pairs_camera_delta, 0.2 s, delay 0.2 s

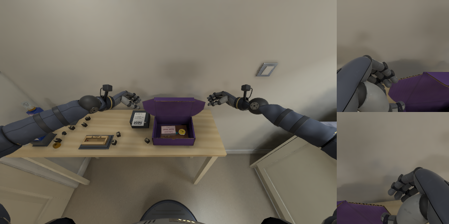R 240 -63 649, -83 24 51, 21 -71 67, 34, tips 15 23 124, 21 71 126, 4 72 125, -12 72 122, -27 74 109. L -165 -48 609, 75 35 56, 12 76 -64, 35, tips 15 -22 125, 21 -71 125, 4 -71 125, -13 -72 122, -28 -74 109. Base. Head 0 46. Camera 649, 0 -70 -72

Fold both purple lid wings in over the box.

R: position x=+0 y=+0 z=+0 grip=+1 thumb thumb_x=+0 thumb_y=+0 thumb_z=+0 index index_x=+0 index_y=+0 index_z=-1 middle middle_x=+0 middle_y=+1 middle_z=+1 ring ring_x=+0 ring_y=+0 ring_z=+0 little little_x=+0 little_y=+0 little_z=+0 | L: position x=-15 y=-18 z=+42 rotation rx=-2.7 ry=+5.3 rz=-8.1 grip=-1 thumb thumb_x=+0 thumb_y=+0 thumb_z=+0 middle middle_x=+0 middle_y=+0 middle_z=+0 little little_x=+0 little_y=-1 little_z=+0 | base forward=+0 left=+0 turn_left=+0.0 | head pan=+0.1 tilt=+0.0
